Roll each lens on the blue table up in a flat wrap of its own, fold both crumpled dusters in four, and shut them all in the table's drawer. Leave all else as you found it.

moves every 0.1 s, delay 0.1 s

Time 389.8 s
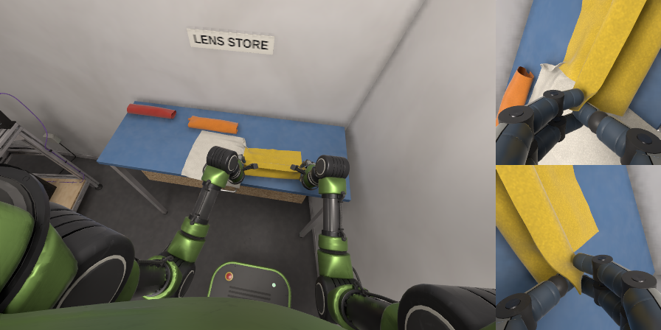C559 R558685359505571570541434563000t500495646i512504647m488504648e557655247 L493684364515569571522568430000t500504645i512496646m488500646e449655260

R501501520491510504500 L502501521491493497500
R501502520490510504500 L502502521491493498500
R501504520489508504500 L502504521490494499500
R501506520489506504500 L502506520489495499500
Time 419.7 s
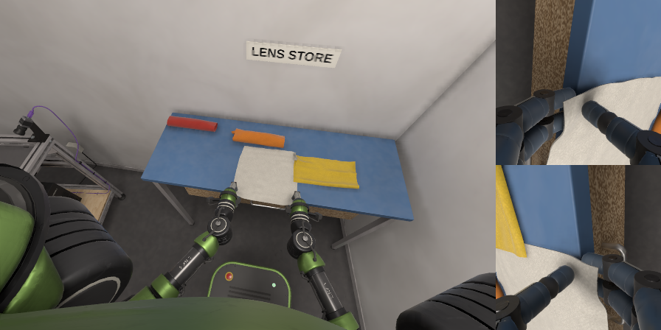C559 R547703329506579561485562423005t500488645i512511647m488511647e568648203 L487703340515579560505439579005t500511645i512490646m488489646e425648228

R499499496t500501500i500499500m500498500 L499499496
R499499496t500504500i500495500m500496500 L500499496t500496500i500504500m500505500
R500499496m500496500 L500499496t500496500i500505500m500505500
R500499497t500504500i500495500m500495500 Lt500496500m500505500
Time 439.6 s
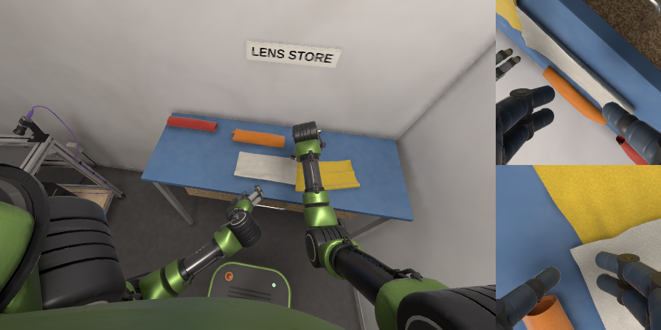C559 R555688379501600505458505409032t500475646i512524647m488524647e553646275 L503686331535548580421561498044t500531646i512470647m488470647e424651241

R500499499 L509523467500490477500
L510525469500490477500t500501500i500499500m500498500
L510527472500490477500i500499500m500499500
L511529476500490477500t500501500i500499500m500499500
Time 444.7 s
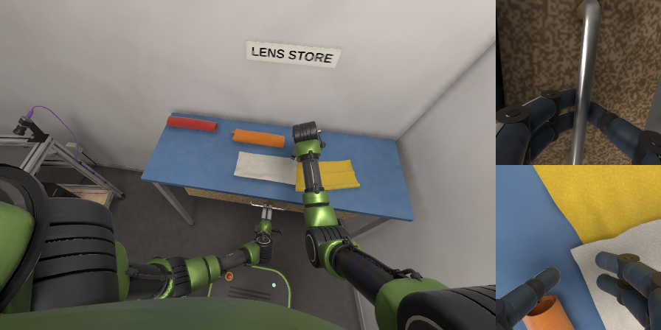C559 R555688379501600505458505409032t500475646i512524647m488524647e553646275 L522731334517517597497598483000t500511644i512496645m488496645e448655255

Li500506497m500506497
Li500505498m500505498
L500498498m500505498
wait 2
L500498497i500506497
L500498495
L499498492499500500500
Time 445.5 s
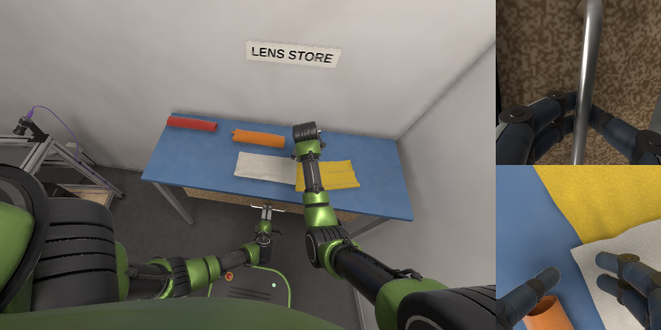C559 R555688379501600505458505409032t500475646i512524647m488524647e553647275 L522731334517517597497598483000t500508643i512500644m488500644e448655255

L499499490
L498499488498500500500
L498499488
L498499488498500500500
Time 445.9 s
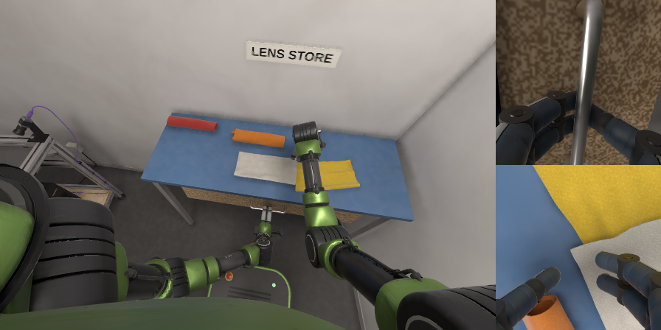C559 R555688379501600505458505409032t500475646i512524647m488524647e553647275 L522731332517518597497598482000t500508643i512500644m488500644e447655254

L498499488
L499499490
L499499491499500501500
hold
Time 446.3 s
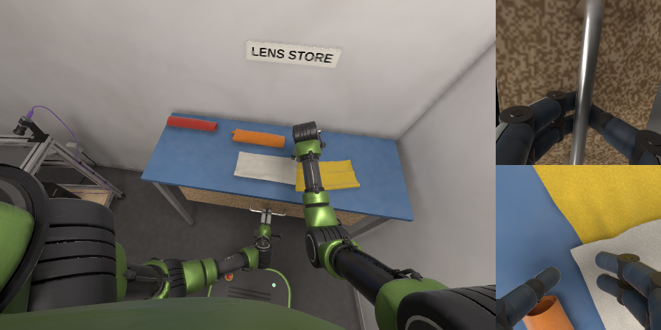C559 R555688379501600505458505409032t500475646i512524647m488524647e553647275 L521731329517520597497598480000t500508643i512500644m488500644e445655254

hold
L500499497500500500500
L500499498m500506497
hold
hold
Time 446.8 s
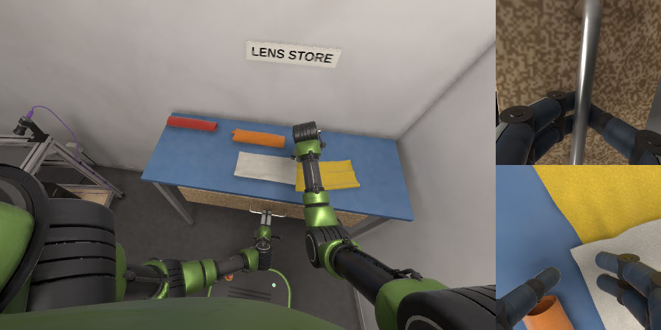C559 R555688379501600505458505409032t500475646i512524647m488524647e553647275 L521732328517521596496598480000t500508643i512500644m488500644e445655254

L499498495499500500500
L498498491498500500500
L497498485497500500500
L497499480496500501500
L496499476496500501500
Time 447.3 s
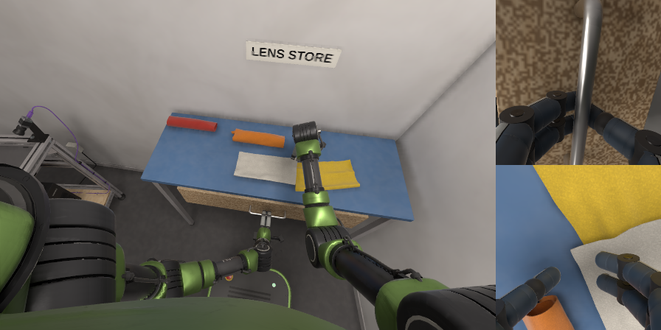C559 R555688379501600505458505409032t500475646i512524647m488524647e553647275 L521732325517523596496597478000t500508643i512500644m488500644e443655253

L496498475495500501500
L496498474495500501500
L496498475495500501500
L496499475495500501500t500490495
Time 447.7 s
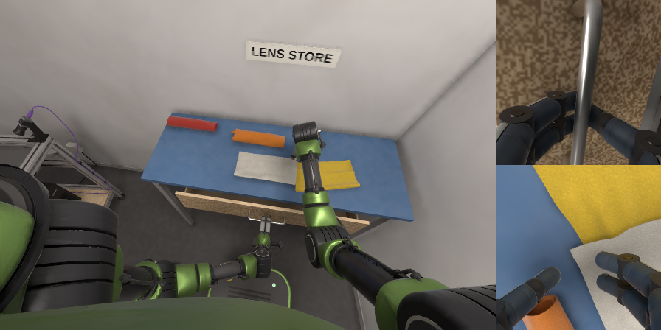C559 R555688379501600505458505409032t500475646i512524647m488524647e553647275 L520732318516528595495596473000t500508643i512500644m488500644e440655253

L496499475495500501500
L496498475495500501500
L496498475495500501500
L495498475495500501500
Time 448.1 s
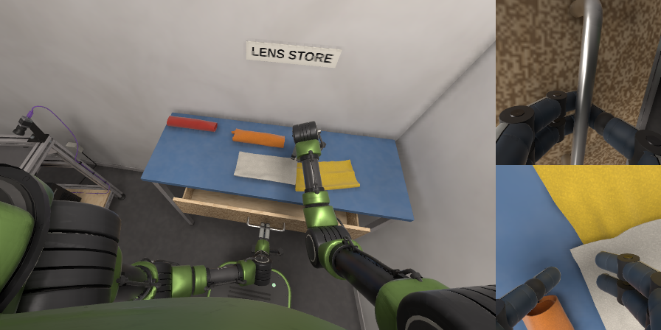C559 R555688379501600505458505409032t500475646i512524647m488524647e553647275 L518732310516533593494594467000t500508643i512500644m488500644e436654253

L496498474494500501500
L496498474494500501500
L496498475494500500500
L495498475495500500500
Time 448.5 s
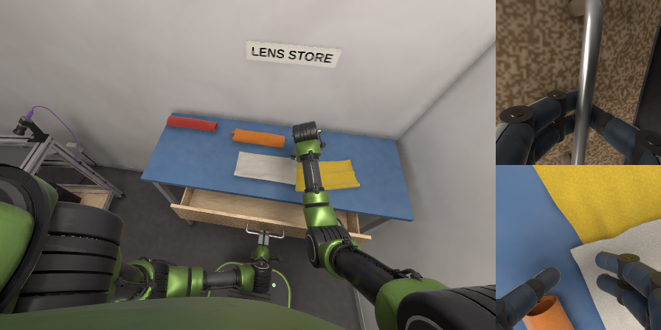C559 R555688379501600505458505409032t500475646i512524647m488524647e553647275 L517732304516539591493592462000t500508643i512500644m488500644e434654253

L495498475495500501500
L495498475495500501500
L496498475495500501500
L496498479496500501500
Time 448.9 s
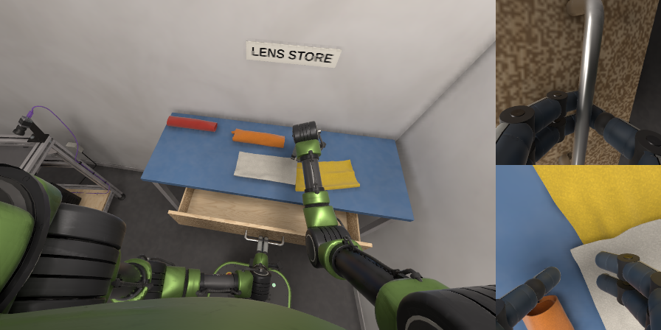C559 R555688379501600505458505409032t500475646i512524647m488524647e553647275 L516732297515543589493590457000t500508643i512500644m488500643e431654255

L497499483497500501500
hold
hold
L499498497499500500500
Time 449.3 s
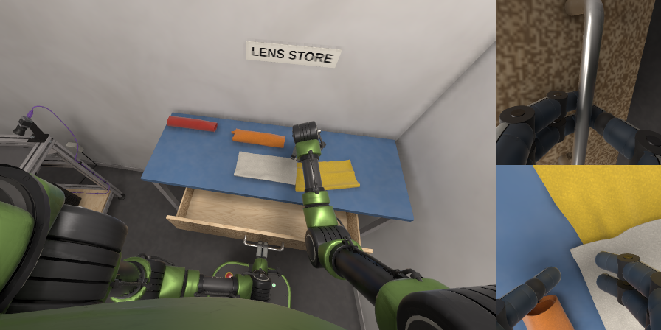C559 R555688379501600505458505409032t500475646i512524647m488524647e553647275 L515732292515546587492589455000t500508643i512500644m488501643e431654256

hold
hold
hold
L499498494499500500500
L498498490498500500500
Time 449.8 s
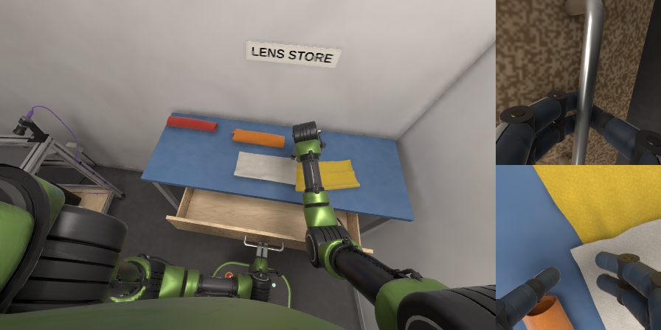C559 R555688379501600505458505409032t500475646i512524647m488524647e553646275 L515732292515547587492588454000t500508643i512500644m488501643e430654256

L498498487497500500500
L497498485497500501500
L497498485496500501500
L497498485
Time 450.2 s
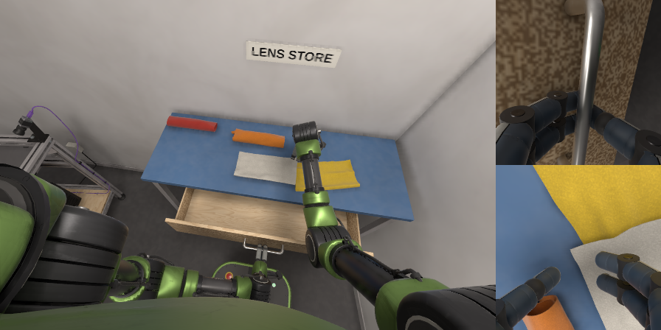C559 R555688379501600505458505409032t500475646i512524647m488524647e553646275 L515732289515549586492587452000t500508643i512500644m488501643e430654256

hold
hold
L499498496499500500500t500489495
hold
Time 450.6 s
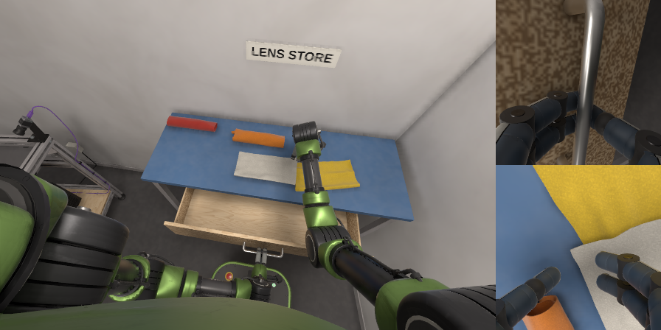C559 R555688379501600505458505409032t500475646i512524647m488524647e553646275 L514732286515551585491586450000t500508643i512501644m488501643e429653257

hold
hold
L499498495499500500500
L498498492498500500500
L498498489
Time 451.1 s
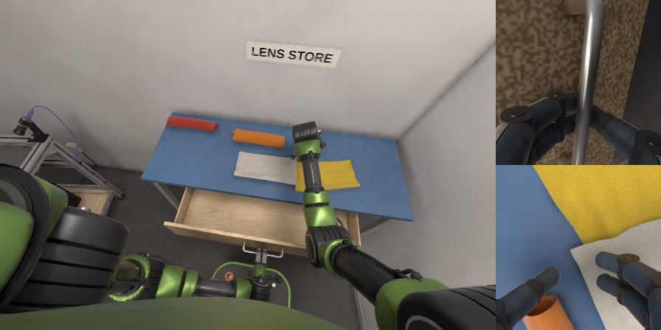C559 R555688379501600505458505409032t500475646i512524647m488524647e553646275 L514732285515552584491586449000t500508643i512501644m488501643e429653257

L498498488497500501500
L498498488
L498498488497500501500
hold
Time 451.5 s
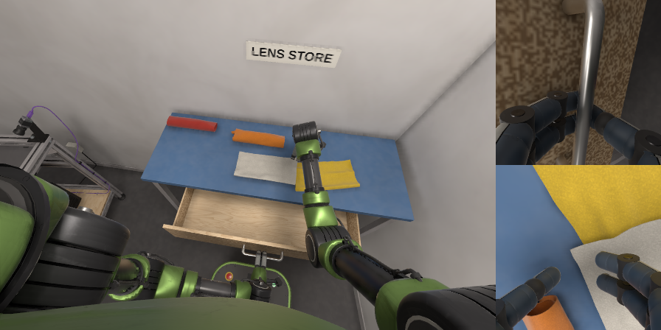C559 R555688379501600505458505409032t500475646i512524647m488524647e553646275 L513732282514554583491584447000t500508643i512501644m488501643e429653258

hold
L499498496
hold
hold
hold
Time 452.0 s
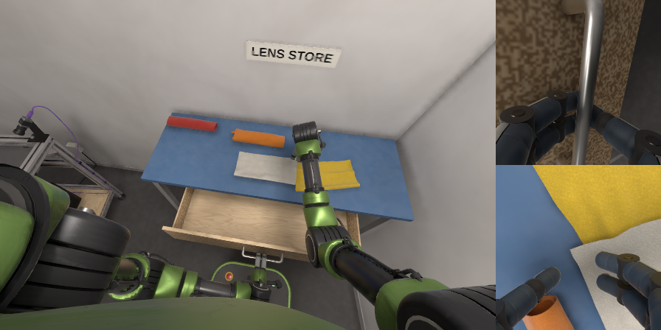C559 R555688379501600505458505409032t500475646i512524647m488524647e553646275 L513732281514555582490583446000t500508643i512501644m488501643e429653258

L499498494499500500500
L498498490498500500500
L497498486497500500500
L497498485496500501500
L498498488
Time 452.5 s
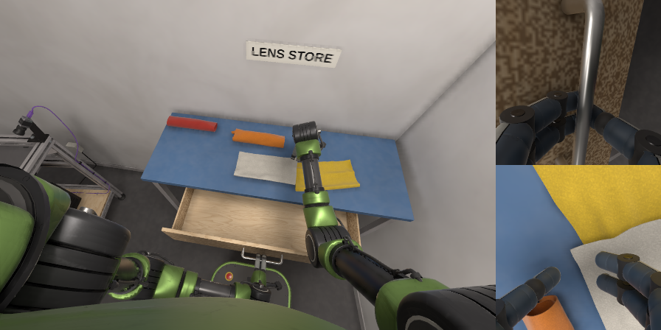C559 R555688379501600505458505409032t500475646i512524647m488524647e553646275 L513732279514556581490583444000t500508643i512501644m488501643e429653258

hold
hold
hold
hold
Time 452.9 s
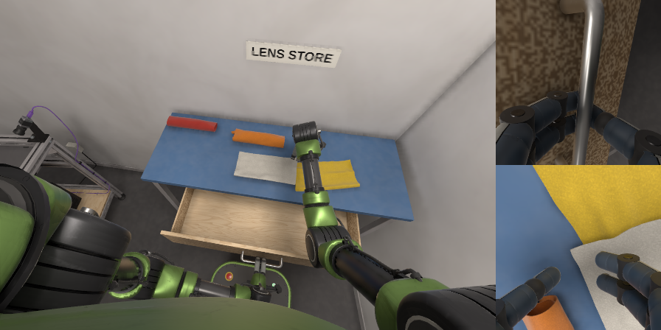C559 R555688379501600505458505409032t500475646i512524647m488524647e553647275 L512732276514559580490581442000t500508643i512501644m488501643e429653259

L499498494499500500500
L498498490498500500500
L497498486497500500500
L497498485497500500500
hold
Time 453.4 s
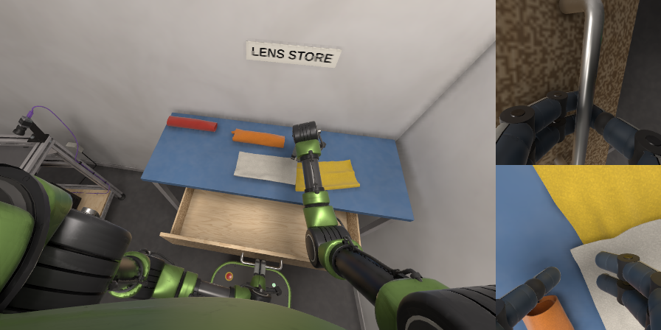C559 R555688379501600505458505409032t500475646i512524647m488524647e553646275 L512732274514560579490580441000t500508643i512500644m488501643e428653259

hold
L499498496
hold
hold
hold
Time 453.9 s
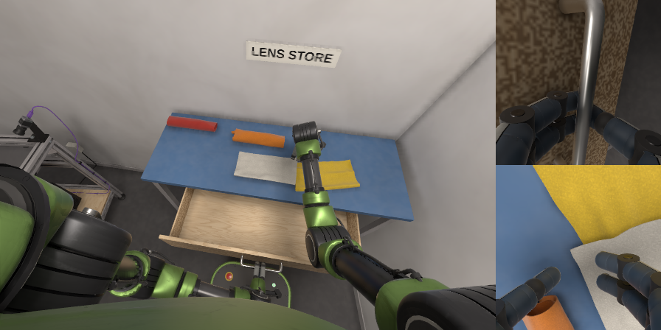C559 R555688379501600505458505409032t500475646i512524647m488524647e553646275 L512732272514561578490579440000t500508643i512501644m488501643e428653260

L499497495498500500500
L498497491
L498498488497500501500
L498498487497500501500
L498498490
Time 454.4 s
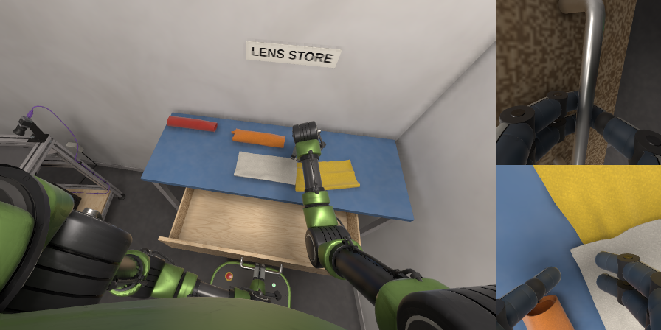C559 R555688379501600505458505409032t500475646i512524647m488524647e553646275 L511732270513563577489578438000t500508643i512501644m488501643e428653260

hold
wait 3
Lt500494498i500503499m500503499
L500498497t500501500i500501500m500501500
Lt500501500i500498500m500498500
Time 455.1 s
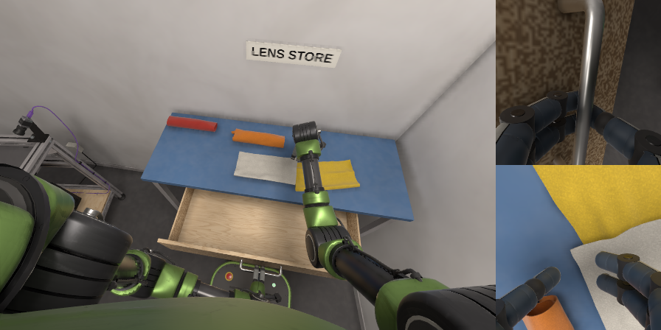C559 R555688379501600505458505409032t500475646i512524647m488524647e553647275 L511732269513564576489577437000t500508644i512500644m488501644e428653260

Lt500502500i500497500m500497500
L500499498t500502499
hold
Li500499499m500499499
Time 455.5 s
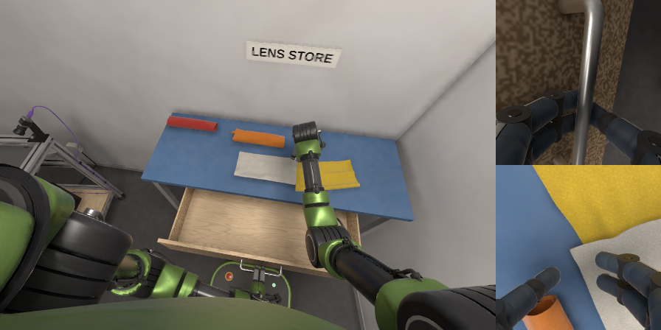C559 R555688379501600505458505409032t500475646i512524647m488524647e553646275 L511732268513564576489577437000t500512644i512497644m488498644e429653261

hold
Lt500504501i500491501m500491501
Lt500506502i500488502m500488502
Lt500508501i500488502m500488502
L499500499t500503501m500493502
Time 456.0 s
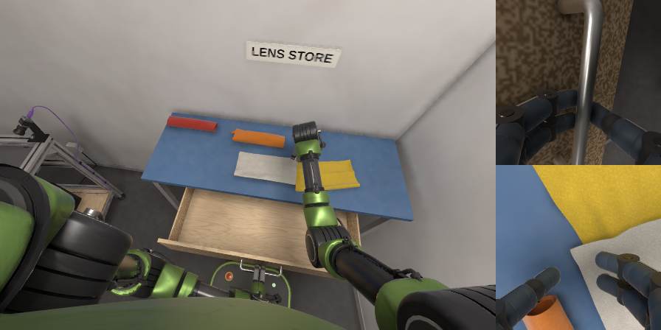C559 R555688379501600505458505409032t500475646i512524647m488524647e553646275 L511732268513564576489577437008t500515644i512490645m488491645e429653261

Lt500502500i500495501m500494501
Lt500501501
L500500499
hold
Li500499500
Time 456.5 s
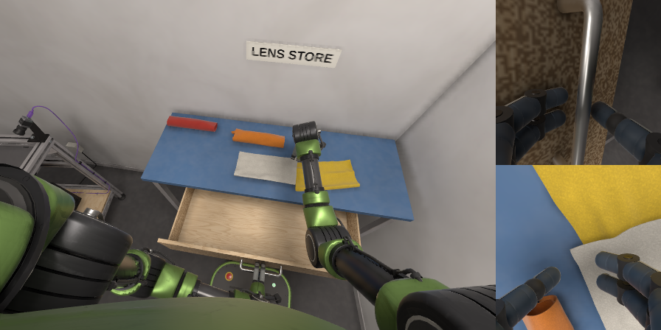C559 R555688379501600505458505409032t500475646i512524647m488524647e553646275 L511732268513564576489577437022t500520646i512482646m488481646e428653261

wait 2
L498494490i500499500
Rt500499500i500501500m500501500 L497487482t500502499i500497500m500497500
R500499499499502500500 L494473480497497497500
R500499499498504500500t500498500i500502500m500502500 L492461483494494494500t500504500i500496500m500496500
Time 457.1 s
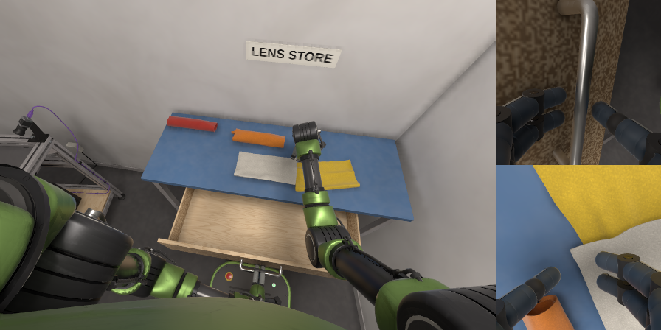C559 R555688379501600505458505409032t500474646i512524647m488524647e553646275 L511730265513564576489577437024t500521645i512480646m488480646e429653261

R500499500496507501500 L487451492490490491500t500504500i500496500m500497500
R499499500496509501500t500497500i500503500m500503500 L483448499488487489500t500505500i500495500m500496500
R500500499496511501500 L480449505488485488500
R501499499498513501500t500497500i500504500m500504500 L478452509489483487500t500504500i500496500m500496500
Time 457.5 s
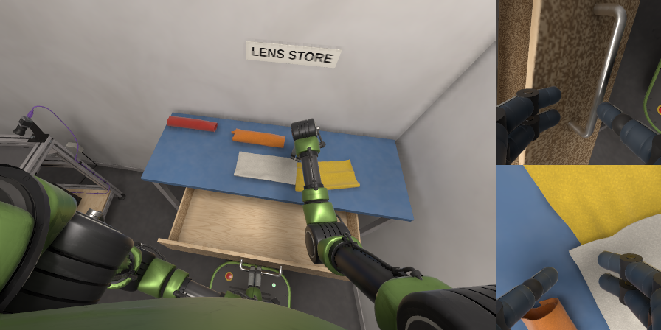C559 R555688380500600501451501413037t500472646i512527647m488527647e553645278 L507716262512571570503570429034t500526645i512475646m488476646e421651265

R503499498499514500500 L478455513490482486500
R503499498500514500500t500497500i500503500m500503500 L477458517491482486500t500503500i500496500m500496500
R504499497500514500500i500502500 L477462521491482486500
R504499497500514500500t500496500i500503500m500503500 L477465524491482487500t500504500i500496500m500496500
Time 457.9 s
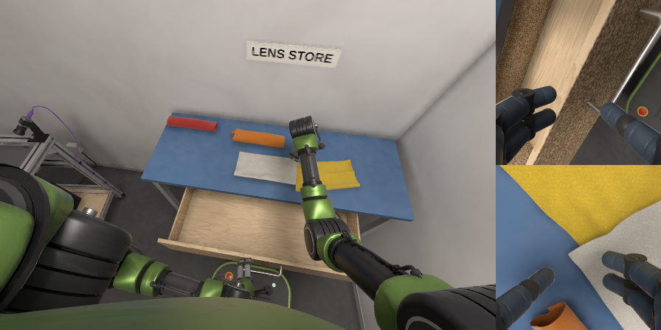C559 R556688379500600500439500421044t500469646i512530647m488530647e552644280 L500703266510577563526559424041t500530645i512471647m488472646e408646265

R504499497500515500500i500503500 L478469528490482487500
R504499498500515500500t500497500i500503500m500503500 L479473531490481488500t500504500i500496500m500496500
R503499498500515500500t500498500i500503500m500503500 L481477535491482490500
R503499498500514500500t500498500 L484479538491483491500i500498500
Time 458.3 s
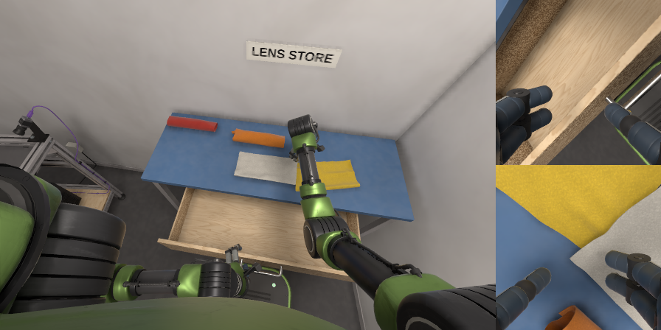C559 R557688379500600500428500431050t500466646i512533647m488533647e552644281 L493693275509582556548546425049t500533645i512467647m488468646e395639254

R503499497500514500500t500497500i500503500m500503500 L486481541492484492500t500503500i500497500m500497500
R503499498500513500500 L488483545492485493500i500498500
R503498498500513500500i500502500 L489485547492485493500t500503500i500498500m500497500
R502498498500514500500t500498500i500502500m500503500 L491487553491484493500t500503500i500497500m500497500
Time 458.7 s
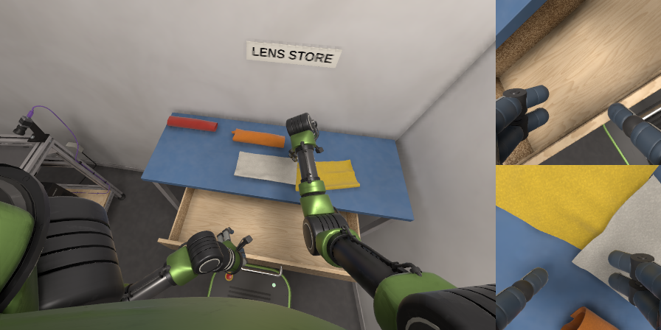C559 R558688378500600500418500442055t500463646i512536647m488535647e552643283 L489688288507587549563534430054t500536645i512465646m488465646e400637227

R502498498500515500500t500498500i500502500 L492487559490483493500m500497500
R502499498500516500500t500497500i500503500m500503500 L493489565489482493500t500503500i500496500m500496500
R502499498500516500500 L495492568489481493500
R502499498500515499500t500497500i500504500m500503500 L499495568489482494500t500503500i500497500m500497500
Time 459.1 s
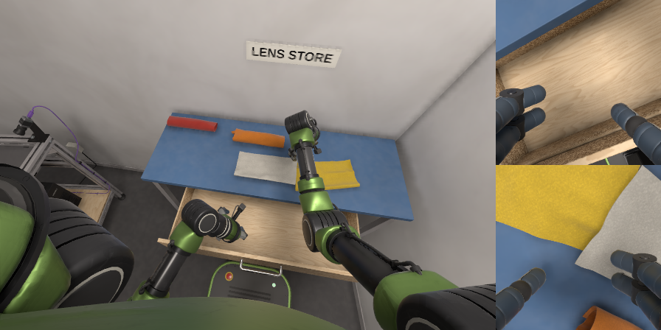C559 R558687378500600500410500456060t500461646i512538647m488538647e551642285 L486684306506591540577521440060t500539645i512462646m488462646e425645219

R502499497500514499500i500503500 L502497568489483496500
R502499497500513500500t500497500i500503500m500504500 L504498569489484498500t500503500i500497500m500497500
R503499497500512500500i500502500 L505499569489484499500
R503499497500512500500t500497500i500503500m500503500 L506500569489485499500t500503500i500497500m500497500
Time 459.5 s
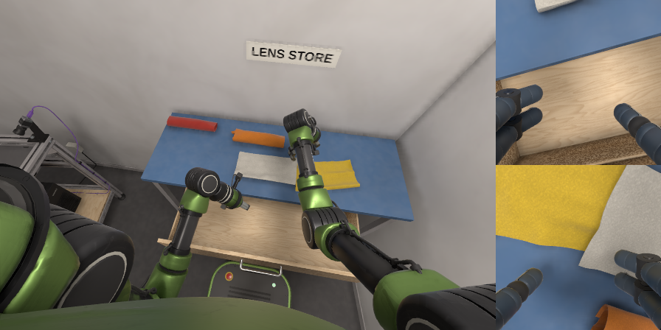C559 R559687377500600500404500470066t500458646i512541647m488541647e551640286 L487684327504595530588511453066t500542645i512459646m488459646e441653237

R503499497500511500500 L507501568489485499500
R502499497500511500500t500497500i500503500m500503500 L508501568489486499500t500503500i500497500m500497500
R502499498500511500500 L509502568490486499500
R502499498500511500500t500497500i500503500m500503500 L509504568490487499500t500503500i500497500m500497500
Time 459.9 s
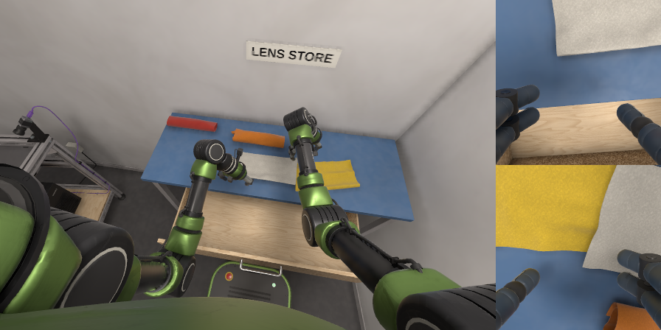C559 R559687377500600500402500482072t500455646i512544647m488544647e551640287 L489685348501598518594505467071t500545645i512456647m488456646e449655261

R502499498500511500500t500497500i500503500 L510505567491487499500
R502499498500509500500t500498500 L509505558492489499500t500502500i500498500m500498500
R501500498500507500500 L507504545494491499500
L504502527
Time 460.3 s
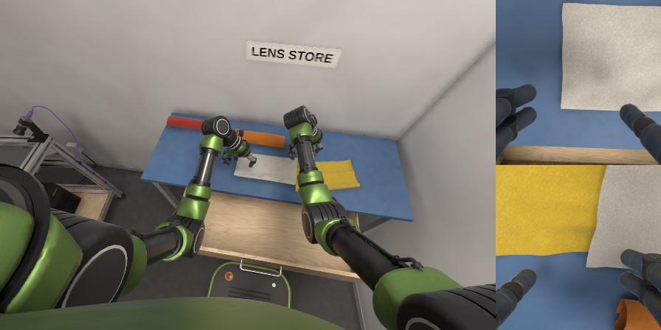C559 R560687376500600500400500493077t500452646i512547647m488546647e551639288 L492687367501600507598501479076t500547645i512454647m488454646e454651283

R500499498m500501500 L502501513i500499500
R500498498500501500500 L501499504500499500500
hold
hold
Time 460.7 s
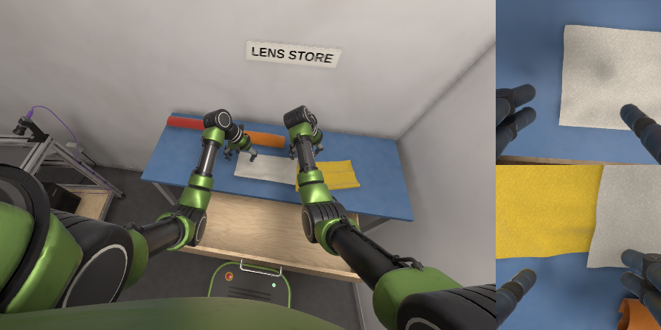C559 R560687376500600500400500496077t500452646i512547647m488546647e551638289 L492687373501600505598500483077t500548645i512453647m488454646e455648290

R500500499
hold
hold
B499498500
B496488500
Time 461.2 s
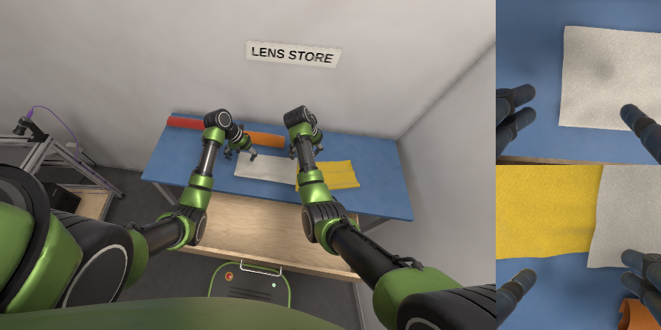C559 R560687376500600500400500496077t500452646i512547647m488547647e551638289 L493687373501600505598500483077t500548645i512453647m488454646e456648290

B490473499
B485458499
B481450498
B481448498
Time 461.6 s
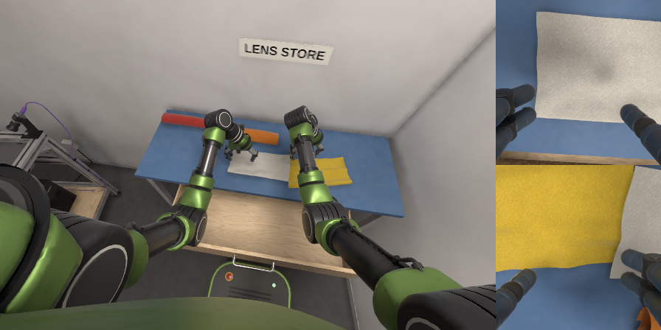C559 R561687375500600500400500496077t500452646i512547647m488547647e552639288 L494687372501600505598500483077t500548645i512453647m488454646e457648289

B483454498
L496501501 B488467499
B494484500
hold
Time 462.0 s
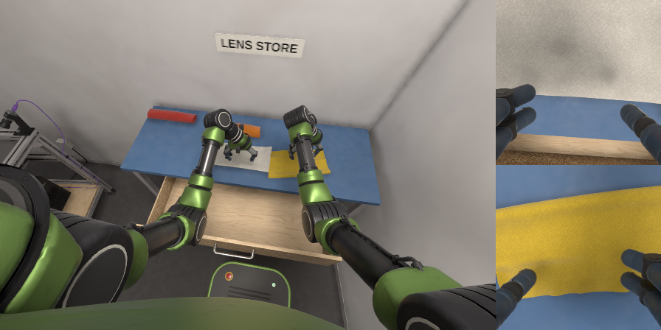C559 R558687377499600501400499496077t500452646i512547647m488547647e547638291 L491687374500600506598501483077t500548645i512453647m488454646e451648292

hold
hold
hold
hold
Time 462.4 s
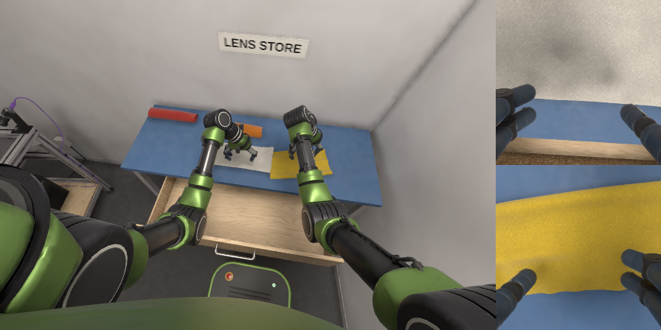C559 R561687376501600500400501496077t500452646i512547647m488547647e552638288 L493688372501600505598500483077t500548645i512453647m488454646e457648289

hold
hold
hold
hold
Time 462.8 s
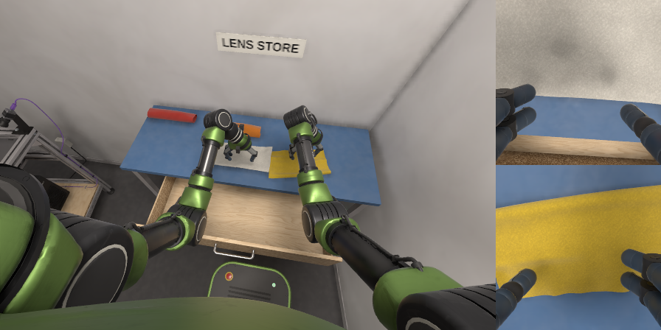C559 R560687376500600500400500496077t500452646i512547647m488547647e550638289 L492687373501600505598500483077t500548645i512453647m488454646e455648290

hold
hold
R501499498
hold
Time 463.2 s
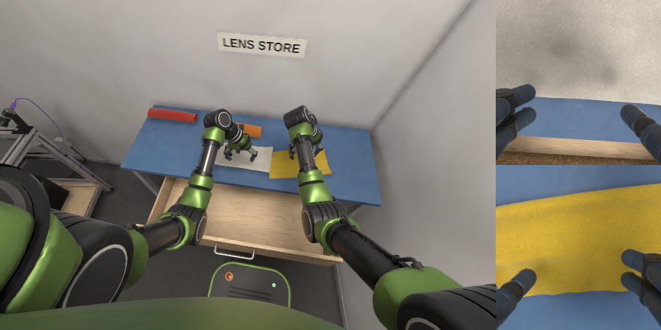C559 R560687376500600500400500496077t500452646i512547647m488547647e551638289 L493687373501600505598500483077t500548645i512453647m488454646e456648290

L500500500
R499500499 L500501503
R499502499t500501500i500499500 L500502508499500500500t500499500i500501500m500501500
R498504499t500505500i500496500m500497500 L500504513
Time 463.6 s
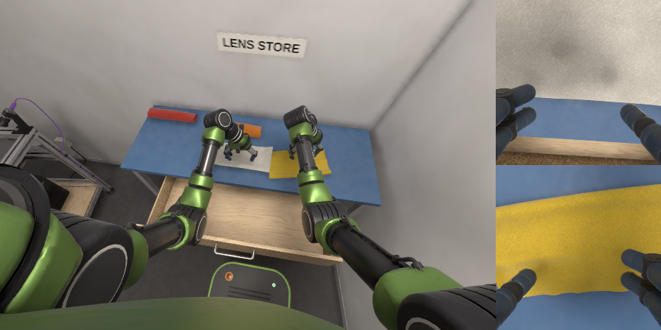C559 R560687376500600500400500496077t500452646i512547647m488547647e551638289 L493687373501600505598500483077t500548645i512453647m488454646e456648290

R498506499t500501500i500499500m500500499 L501506516498500500500t500498500
R498508499500499500500t500507500i500494500m500494500 L501508517t500494500i500505500m500505500
R498510498t500501500i500499500m500500499 L501509518498499500500t500498500i500501500m500501500
R498512498t500506500i500495500m500496500 L500512517498499501500t500493500i500506500m500506500
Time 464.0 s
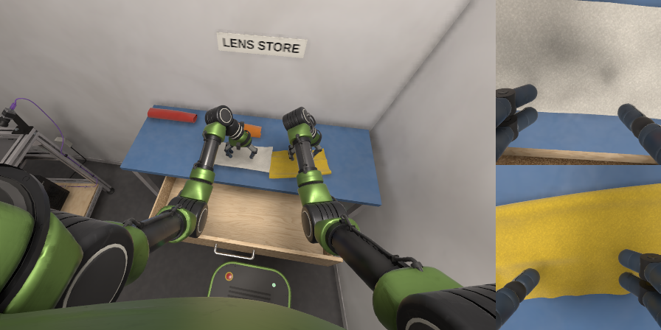C559 R559689376500600500400500496069t500457646i512543647m488544647e550638289 L493690378501600503598500483071t500544645i512456647m488456646e456646295

R498514498t500499500i500499500m500499500 L500513516t500499500i500502500m500502500
R498515499t500499500 L500515513498500501500
R498517499t500499500m500499500 L500516511
R498518499 L500518509499500500500
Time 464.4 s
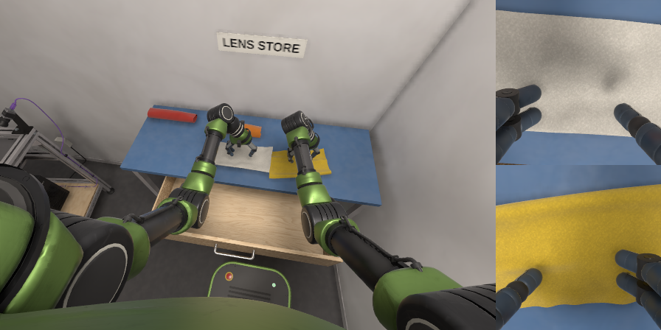C559 R559694376500600500400500495067t500457646i512541647m488542647e550639288 L493694383500600501599500483066t500542645i512458647m488459646e457643300

R499518499 L500518507
R499515499 L500515504
R500511499 L500510502
L500505500
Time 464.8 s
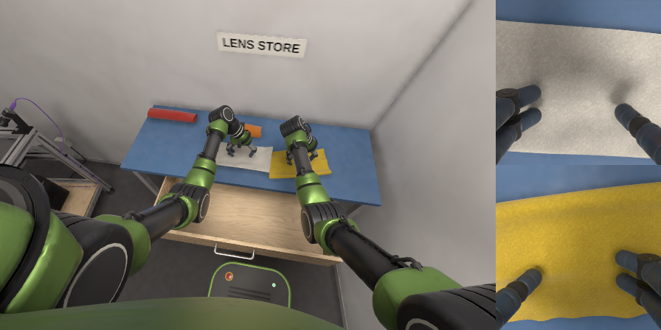C559 R558700376500600500400500495067t500457646i512541647m488542646e550638288 L493699386500600500599500483067t500542645i512458647m488459646e458641303

hold
hold
L500500499
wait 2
R500500499 L500500499
R500501499 L500501499
